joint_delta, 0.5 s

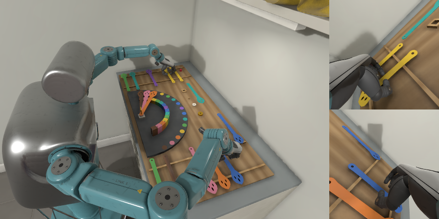R joints 118 44 -101 86 69 -59 50, 699 -253 37, 0 0 -100, 100 -1 0, 13, tips 18 27 107, 17 67 108, 6 43 74. L joints 111 57 -98 56 95 -49 -2, 703 497 12, 0 0 -100, -100 0 0, 7, tips 17 -31 106, 18 -61 107, 7 -44 71. Torso joints 123. Base. Camera 301 -587 719, 24 70 -67, 95 -32 1

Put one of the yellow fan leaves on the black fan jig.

R498500499500499501501499t500500500i500499500m500500500 L561507469521513467503498t500499499i500502499m500500500 T501 B500500500
